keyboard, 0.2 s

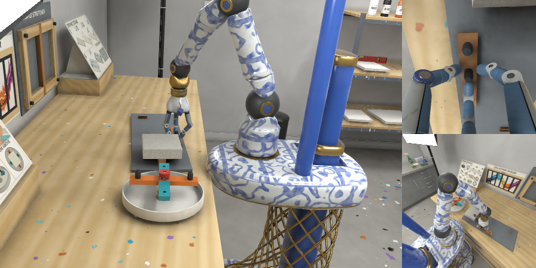R -50 570 1393, 0 100 -1, -93 0 38, 29, tips 0 -23 146, 20 11 147, -20 11 147. Base. Camera 1475, 3 38 93, 100 -8 0

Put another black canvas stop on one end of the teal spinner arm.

> x9 thumb 0 3 0 index -2 -1 0 middle 1 -1 0
